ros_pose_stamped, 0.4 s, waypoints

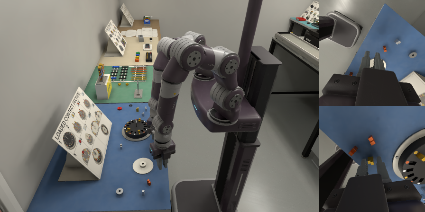R 339 28 35, -1 -1 -100, 89 -46 0, 26. L 327 299 122, 0 0 -100, 94 34 0, 14. Base. Camera 374 963 877, -4 -83 -56, -100 5 0
right_pose: {position: {x: 0.3385, y: 0.0276, z: 0.0345}, orientation: {x: 0.855, y: 0.519, z: -0.005, w: 0.002}}
right_gripper: {position: 0.0260}
left_pose: {position: {x: 0.3267, y: 0.2995, z: 0.1217}, orientation: {x: 0.575, y: 0.818, z: 0.002, w: 0.001}}
left_gripper: {position: 0.0140}
base: {forward: 0.0000, left: 0.0000, turn_left: 0.000}

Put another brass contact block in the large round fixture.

right_pose: {position: {x: 0.3388, y: 0.0272, z: 0.0348}, orientation: {x: 0.855, y: 0.519, z: -0.003, w: 0.001}}
right_gripper: {position: 0.0000}
left_pose: {position: {x: 0.3268, y: 0.2995, z: 0.1217}, orientation: {x: 0.575, y: 0.818, z: 0.002, w: 0.001}}
